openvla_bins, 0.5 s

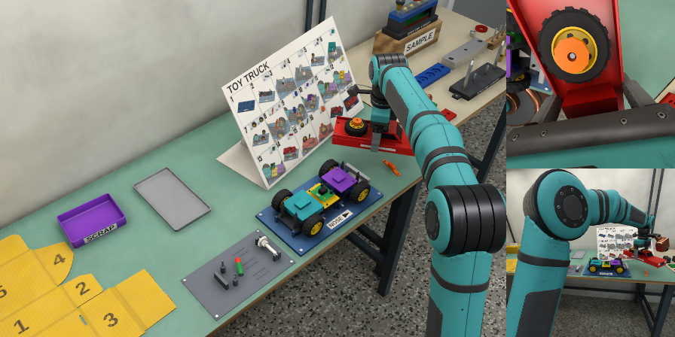R 348 -89 1515, 2 72 69, 25 -67 70, 85. Camera 1098, -1 -72 -70

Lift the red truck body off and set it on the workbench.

184 117 197 127 196 191 162
